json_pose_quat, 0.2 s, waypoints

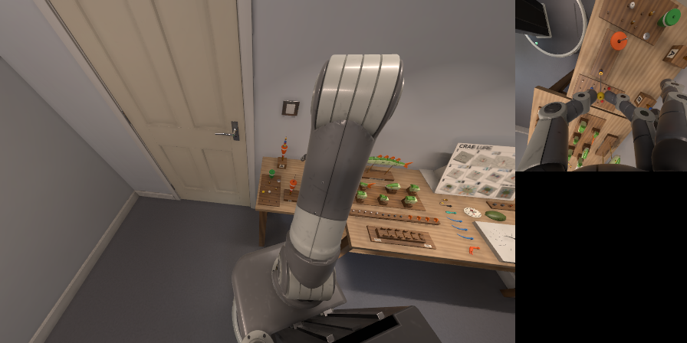R 425 -289 229, 0 0 -100, 100 -6 0, 10, tips 0 -19 176, 30 106 171, 0 15 178, -30 105 171. Camera 13 134 871, 61 -18 -77, -29 -96 0
{"arm": {"position": [0.425, -0.289, 0.229], "rotation": [0.000, -0.729, -0.685, 0.000], "gripper": 0.010, "thumb": [0.000, -0.019, 0.176], "index": [0.030, 0.106, 0.171], "middle": [0.000, 0.015, 0.178], "ring": [-0.030, 0.105, 0.171]}}

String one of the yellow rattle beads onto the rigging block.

{"arm": {"position": [0.425, -0.289, 0.226], "gripper": 0.000, "thumb": [0.000, -0.014, 0.174], "middle": [0.000, 0.009, 0.175]}}
